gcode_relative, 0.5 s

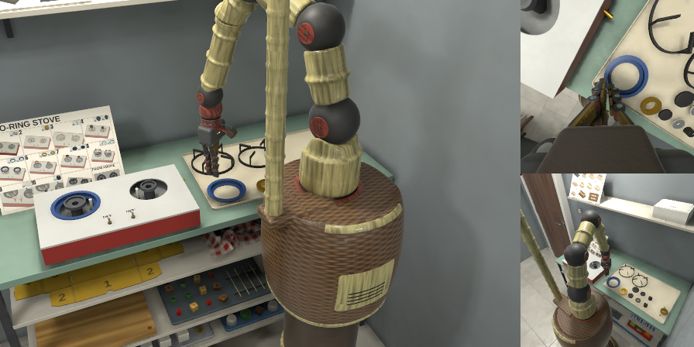R 464 184 130, 0 0 -100, 61 -80 0, 3. Base. Camera -943 639 1079, 76 -34 -55, -40 -92 1

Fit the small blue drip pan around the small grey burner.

G91 G1 X15.7 Y-3.1 Z-8.9 A-0.2 B0.4 C-20.1 S28.0
